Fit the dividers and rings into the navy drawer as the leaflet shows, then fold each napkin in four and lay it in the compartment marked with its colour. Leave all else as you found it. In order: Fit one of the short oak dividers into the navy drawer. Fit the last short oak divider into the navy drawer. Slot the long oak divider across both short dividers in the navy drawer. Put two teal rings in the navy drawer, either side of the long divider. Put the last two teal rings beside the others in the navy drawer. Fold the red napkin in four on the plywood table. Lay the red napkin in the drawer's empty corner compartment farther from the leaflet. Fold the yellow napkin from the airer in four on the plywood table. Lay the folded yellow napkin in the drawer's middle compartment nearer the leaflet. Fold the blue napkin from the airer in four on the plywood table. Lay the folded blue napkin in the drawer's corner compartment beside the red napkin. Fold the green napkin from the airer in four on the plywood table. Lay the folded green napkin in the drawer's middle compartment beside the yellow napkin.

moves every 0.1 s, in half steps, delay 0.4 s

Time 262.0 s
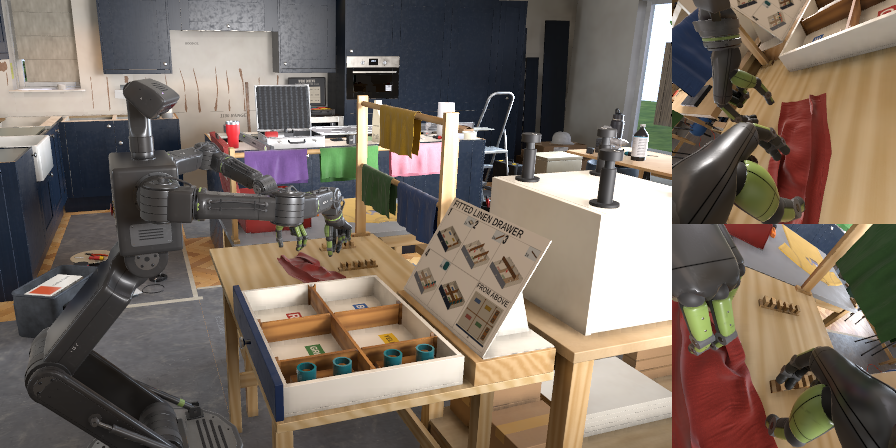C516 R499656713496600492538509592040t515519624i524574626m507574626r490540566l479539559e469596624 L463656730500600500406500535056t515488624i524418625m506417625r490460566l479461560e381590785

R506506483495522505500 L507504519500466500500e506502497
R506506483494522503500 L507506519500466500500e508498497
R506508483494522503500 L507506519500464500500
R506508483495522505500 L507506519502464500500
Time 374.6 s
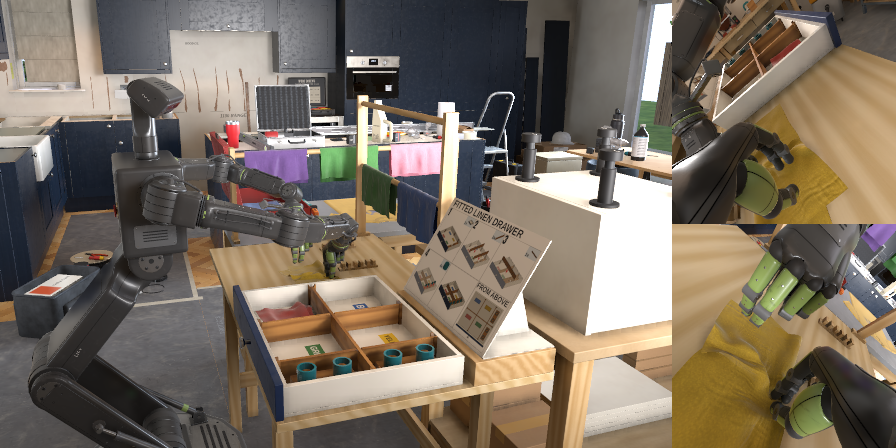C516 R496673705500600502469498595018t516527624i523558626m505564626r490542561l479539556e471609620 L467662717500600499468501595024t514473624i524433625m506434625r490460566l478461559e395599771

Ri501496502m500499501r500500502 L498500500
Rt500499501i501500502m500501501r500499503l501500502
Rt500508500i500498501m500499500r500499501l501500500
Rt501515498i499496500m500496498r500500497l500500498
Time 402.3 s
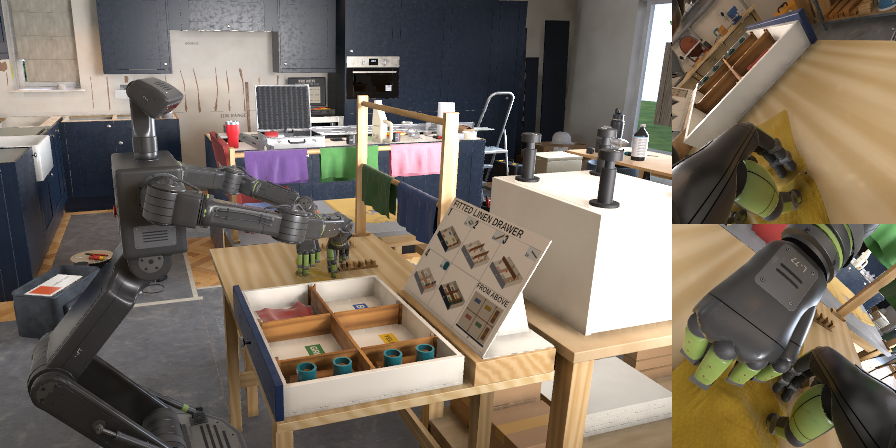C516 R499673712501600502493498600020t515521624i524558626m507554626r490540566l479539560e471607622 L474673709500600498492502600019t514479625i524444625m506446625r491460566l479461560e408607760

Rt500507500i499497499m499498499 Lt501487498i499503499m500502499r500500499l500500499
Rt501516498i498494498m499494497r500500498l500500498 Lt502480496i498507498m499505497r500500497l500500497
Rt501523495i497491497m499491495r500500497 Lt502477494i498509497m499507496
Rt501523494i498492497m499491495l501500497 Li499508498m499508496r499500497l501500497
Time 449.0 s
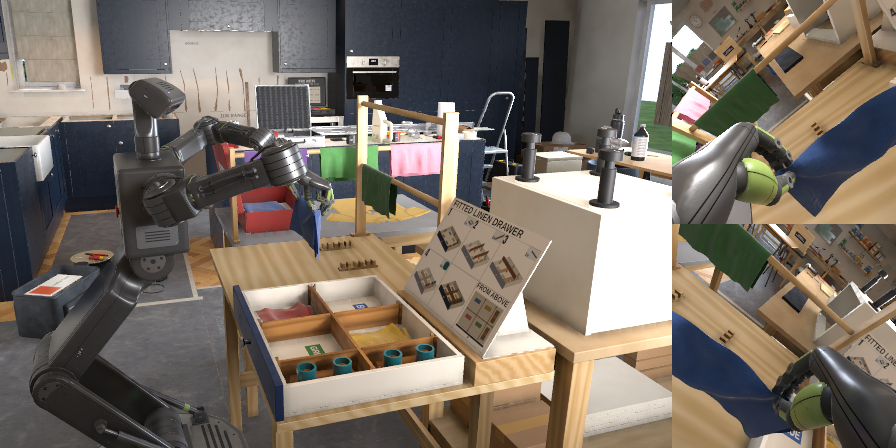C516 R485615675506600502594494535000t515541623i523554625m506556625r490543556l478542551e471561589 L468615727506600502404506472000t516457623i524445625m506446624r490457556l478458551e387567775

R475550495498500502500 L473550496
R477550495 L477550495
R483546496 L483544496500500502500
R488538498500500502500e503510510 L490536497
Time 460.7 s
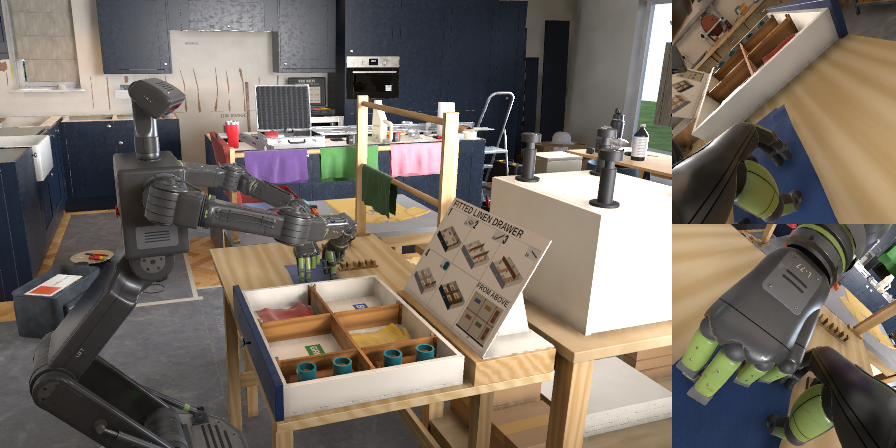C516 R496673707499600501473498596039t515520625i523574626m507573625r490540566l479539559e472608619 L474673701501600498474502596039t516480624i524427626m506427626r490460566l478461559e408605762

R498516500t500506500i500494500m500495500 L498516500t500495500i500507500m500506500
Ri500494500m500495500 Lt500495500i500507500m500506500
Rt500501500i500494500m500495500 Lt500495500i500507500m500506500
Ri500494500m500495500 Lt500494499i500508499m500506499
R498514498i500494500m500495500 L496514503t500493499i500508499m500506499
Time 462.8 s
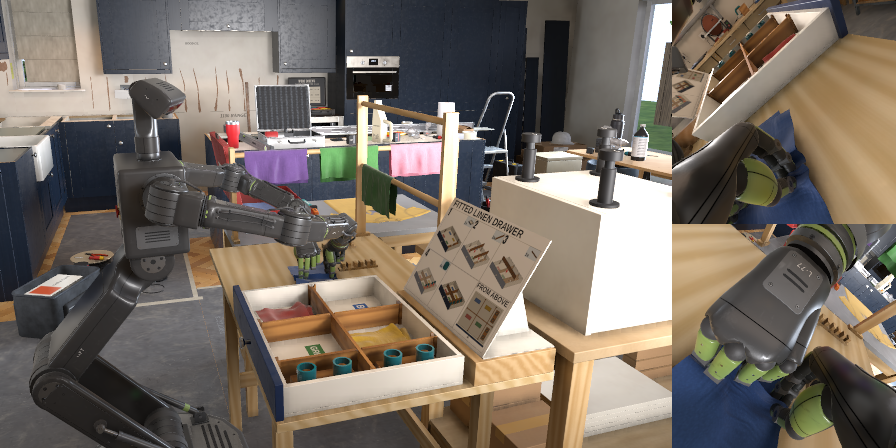C516 R496673707499600502473498596000t516532623i524547625m507547624r490540563l479539556e472608619 L474673701501600498474502596000t515462625i523449624m508451626r490460563l479461557e408605762

Ri498490496r500501497l500500498 Lr500500497l501499498
R500504498m499490495l500501498 Ll500499498
Rm499490495r500501498 L496504499r500499498l500499498
R500502498i496492496r500501498l500501499 Ll500499498
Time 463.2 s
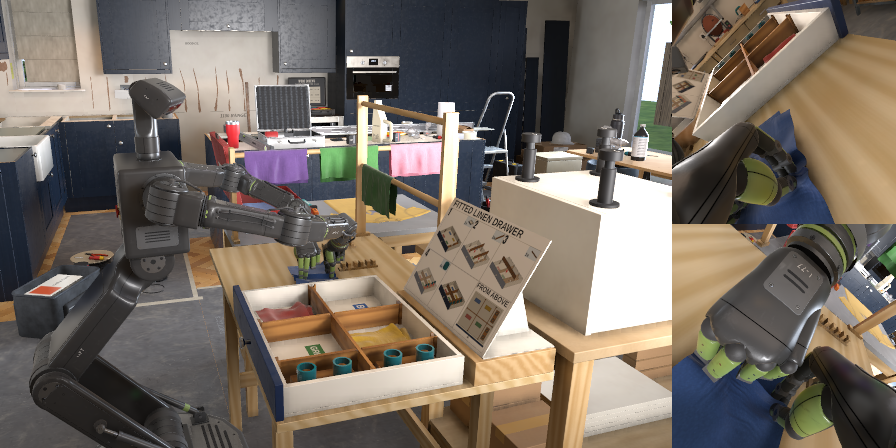C516 R496673707499600502473498596000t516533624i522547625m506547625r490540559l479540554e472608619 L474673701501600498474502596000t515462625i523449624m508451626r490460560l479460554e408605762

R500500498l500501499 L496502501
R500498498t501521493r499501499 L496498501r499499499l500499499
R500496498r499501499l500501499 L496496499
R500494498i495491496 L498494498r499499499
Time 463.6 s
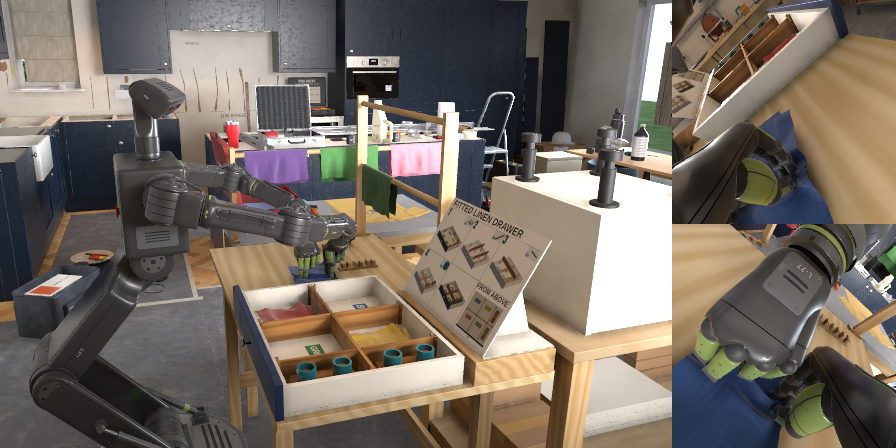C516 R496673707499600502473498596000t516532624i525546624m506546625r490541557l479541552e472608619 L474673700501600498474502596000t515462625i523449624m508451626r491459557l479459552e408605762

R500492500 L498494498r500498499e500488502
R500490500r500501500 L498492500
R498490500 L498490500
R498490498 L498488498
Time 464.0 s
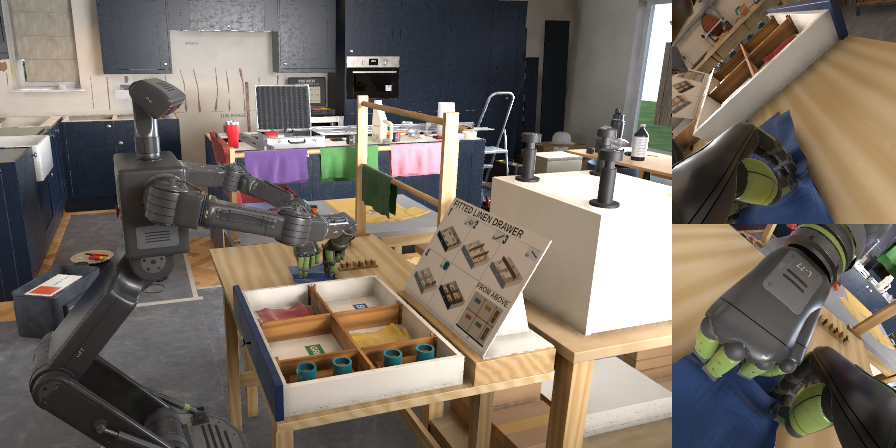C516 R496672706499600502473498596000t517533624i525547625m506546625r490542556l478542551e473607619 L474672701501600498474502596000t515462625i523450624m508451626r490458556l478458551e408604762

R498488498 L500488498
R500488498 L500490500
R500492500 L498492500
R498494500 L498494498
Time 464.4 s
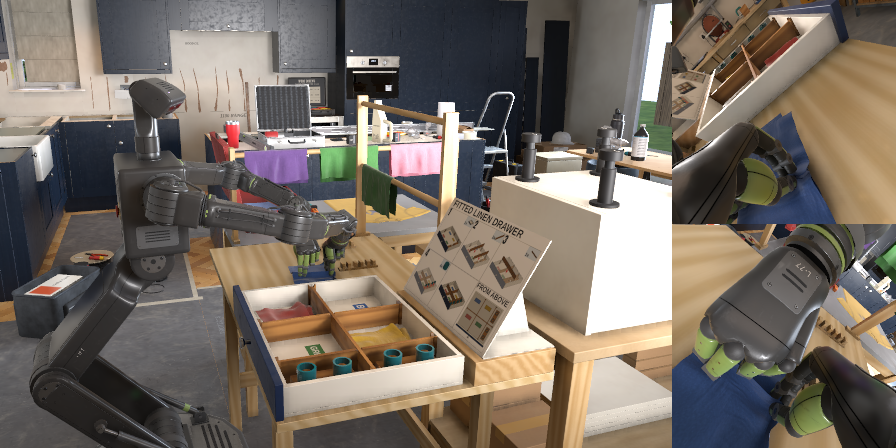C516 R496670707499600502473498596000t517533624i524548625m506546625r490543556l478542551e473606618 L474669701500600498474502596000t515462625i523450624m508451626r490457556l478458551e408602763

R498496500 L498496498
hold
hold
R498500498
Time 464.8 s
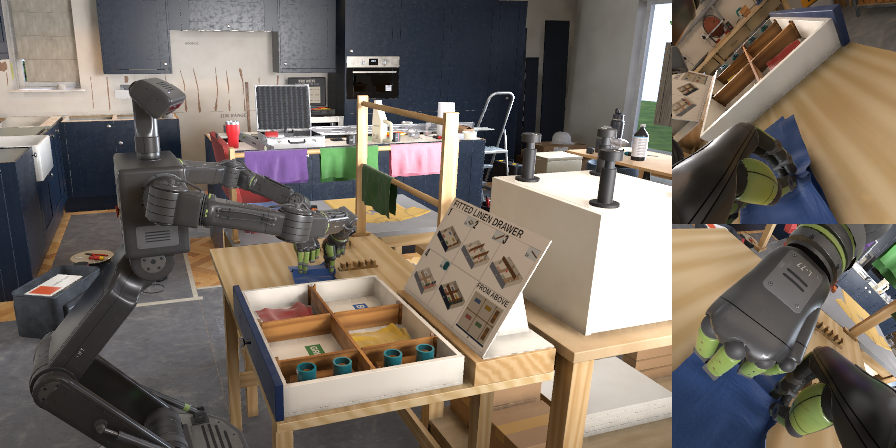C516 R496668707499600502473498596000t517533624i524548625m506546625r490543556l478542551e473605618 L474667701500600498474502596000t515462625i523450624m508451626r490457556l478458551e408601763

hold
hold
hold
R500508500 L498508498
R500514500 L498514498
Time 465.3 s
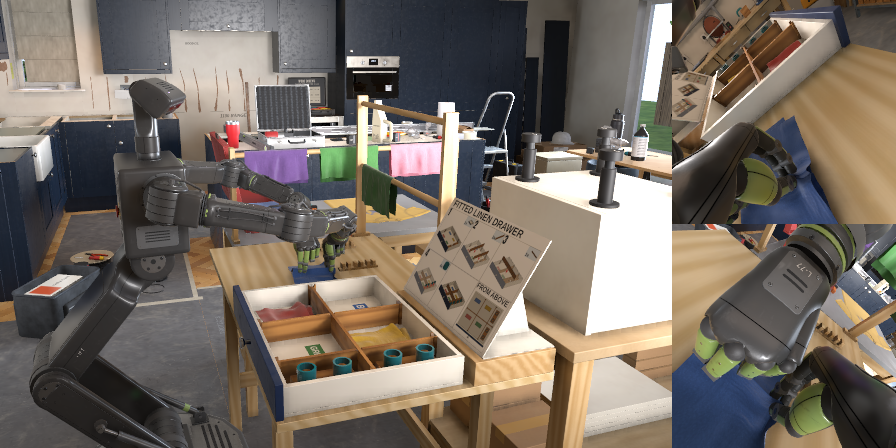C516 R496667706499600502473498596000t517533624i524548625m506546625r490543556l478542551e473605618 L474667701500600498474502596000t515462625i523450624m508451626r490457556l478458551e408601763

R498516498 L498518498
R498516498 L498516500
R498514498 L498514500
R500512500 L498512500
R500510500 L498510498
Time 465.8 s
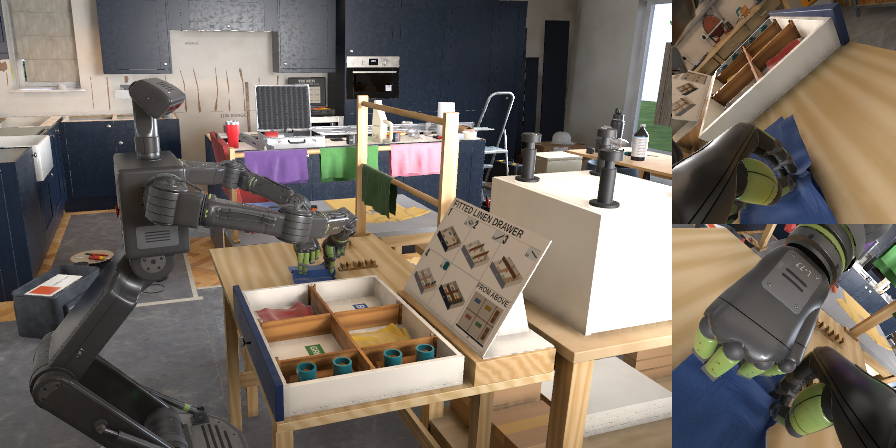C516 R496669707499600502473498596000t517533624i524548625m506546625r490543556l478542551e473606618 L474669701500600498474502596000t515462625i523450624m508451626r490457556l478458551e408603763

L498508498
hold
hold
hold
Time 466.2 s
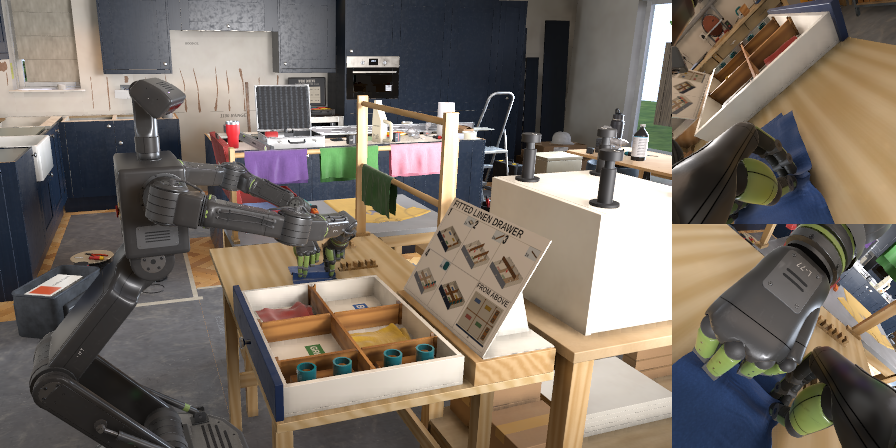C516 R496672707499600502473498596000t517533624i524548625m506546625r490543556l478542551e473608619 L474671701501600498474502596000t515462625i523449624m508451626r490457556l478458551e408604762

hold
Lt502481493i499502499m497508495r500500501
L500500500t500497497i500490501m499494498r500501502l500500502
Lt500516500i501478502m500480500r500501505l501503505
R498502498 L500498498t499524500i501475501m500477500r500502505l501503507
Lt500523501m499481500r500501504
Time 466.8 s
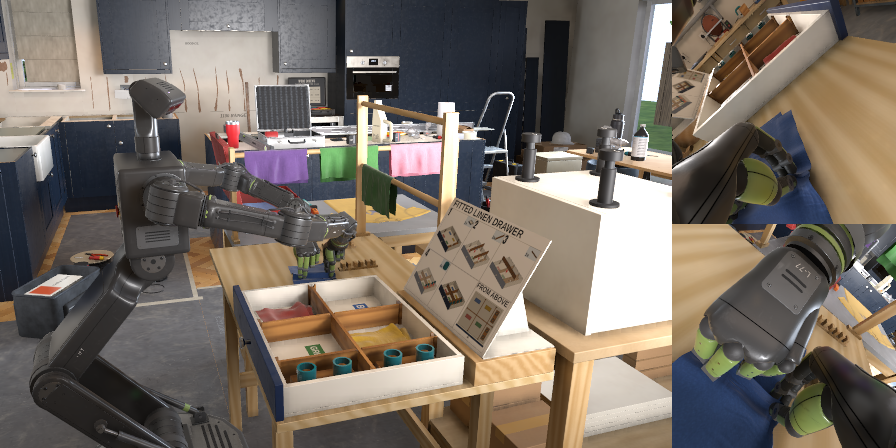C516 R496672707499600502473498596000t517533624i524548625m506546625r490543556l478542551e473608619 L474672701500600498474502596000t515462625i523449624m508451626r490457556l478458551e408604762

Lt500512500m499487500l500500504
L500500500t500504500r500500502l500500502
Lm500497500r500500502
Lr500500502
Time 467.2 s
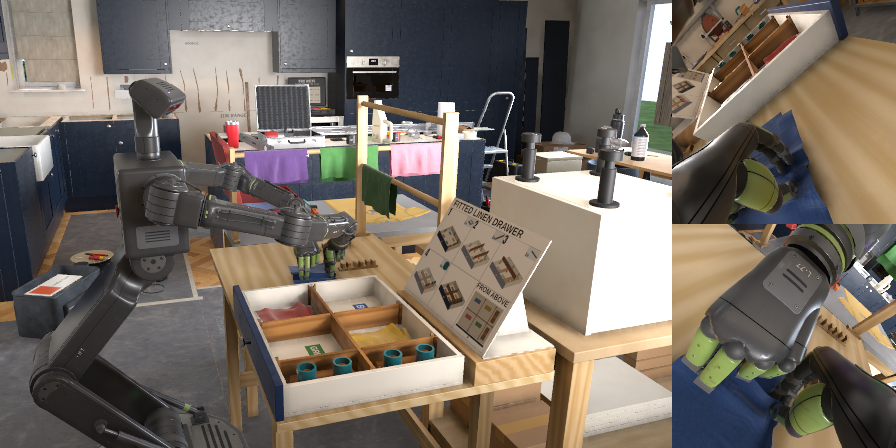C516 R496672707499600502473498596000t517533624i524547625m506546625r490543556l478542551e473608619 L474671701500600498474502596034t515478625i524426625m507430626r490459561l479461557e408604762

Lr500500502
L500500500
Lr500501501
Lr500501501
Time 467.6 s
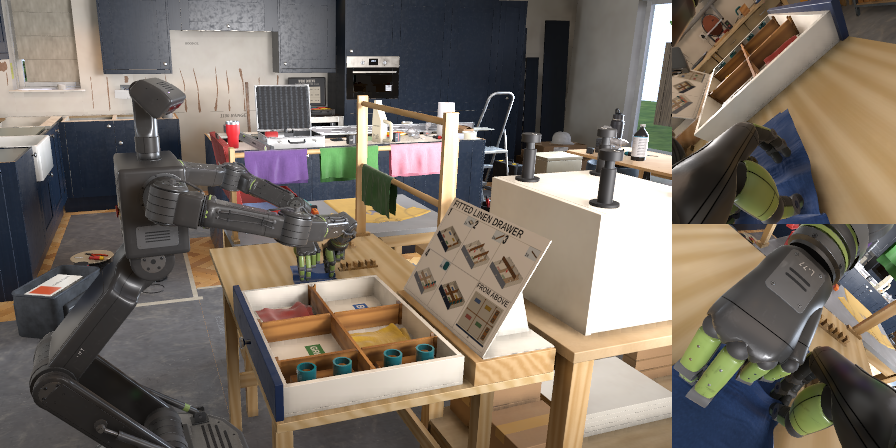C516 R496672706499600502473498596000t517533624i524547625m506546625r490543556l478542551e473608619 L474671701500600498474502596048t515485624i524422625m506422625r490459565l479461560e408604762

L498500498
hold
L498500500
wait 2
L500506500
L502512500
L500514500
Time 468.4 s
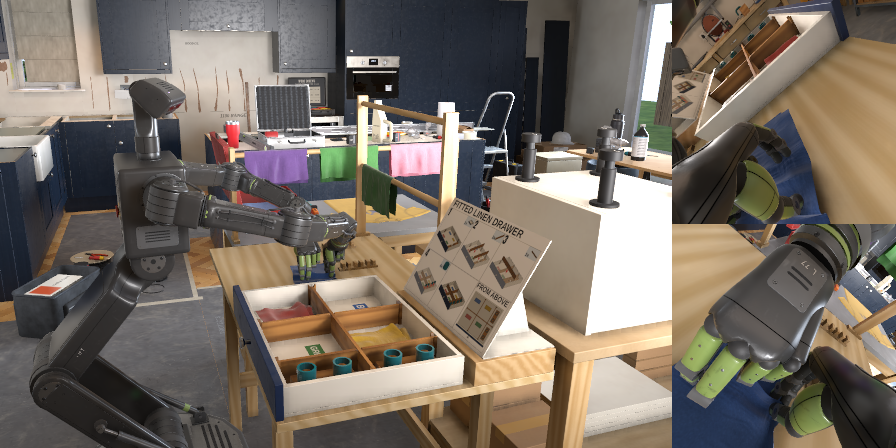C516 R496672707499600502473498596000t517533624i524547625m506546625r490543556l478542551e473608619 L474671701500600498474502596048t515485624i524422625m506422625r490460566l479461560e408604762

L500512500
L498510500
L498512500
hold
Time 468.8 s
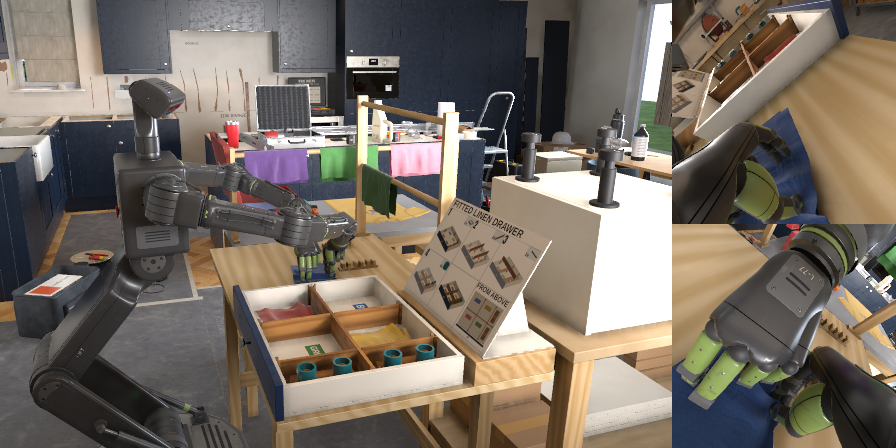C516 R496672706499600502473498596000t517533624i524547625m506546625r490543556l478542551e473608619 L475672701500600498474502596048t515485624i524422625m506422625r490460566l479461560e408605762

Lt500499500
L498512500500500500500
Lt499499500
L496510501
hold
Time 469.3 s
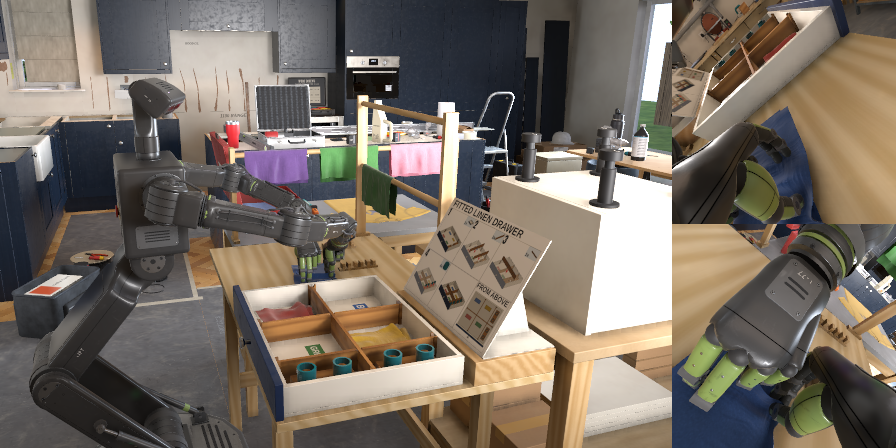C516 R496672706499600502473498596000t517533624i524547625m506546625r490543556l478542551e472608619 L475673701500600499474501596048t516485624i524422625m506422625r490460566l479461560e409605761

hold
L498512500t499495500i499505500m500505500
L498514500t500495500
Lm500505500
Li500504500m500505500
Li500504500m500505500
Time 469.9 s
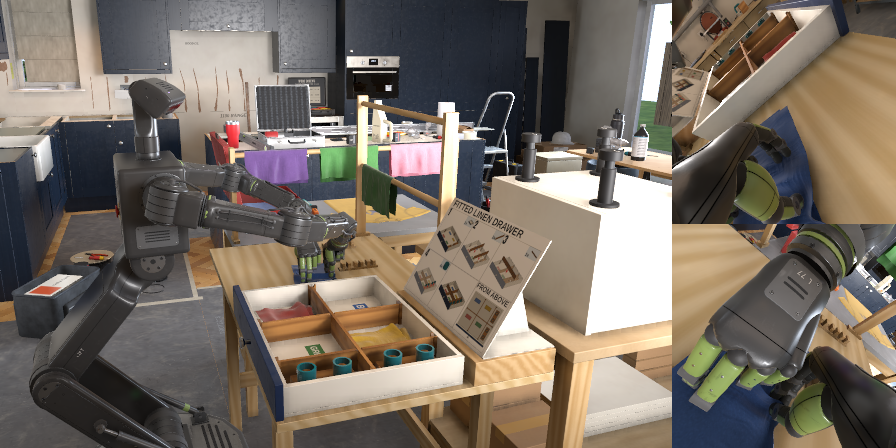C516 R496672706499600502473498596000t517533624i524547625m506546625r490543556l478542551e472608619 L475673701500600499473501596048t515485624i524422625m506422625r490460566l479461560e409605761

Li500504500m500505500
Lt499500500i500504500m500505500
Li500504500m500505500
Li500504500m500505500
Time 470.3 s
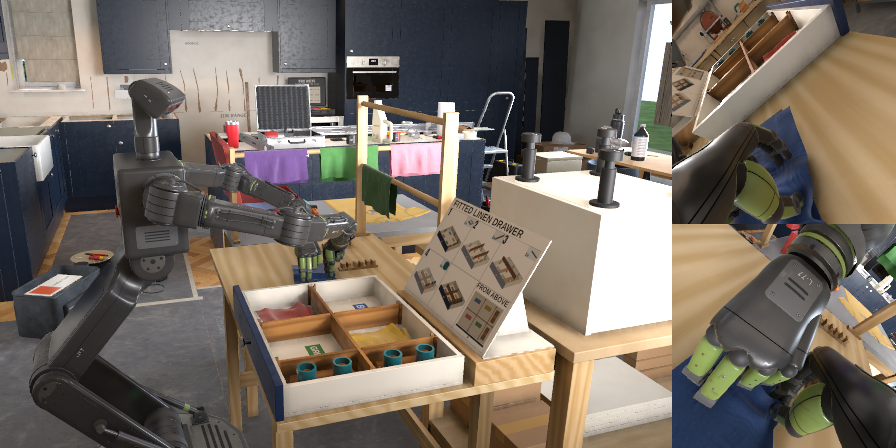C516 R496672706499600502473498596000t517533624i524547625m506546625r490543556l478542551e472608619 L475673701500600499473501596041t516484624i523428625m506429625r490460566l479461560e409605761

Li500504500m500506500
Li500504500m500506500
L496512501i500504500m500506499
Li500504500m500506499
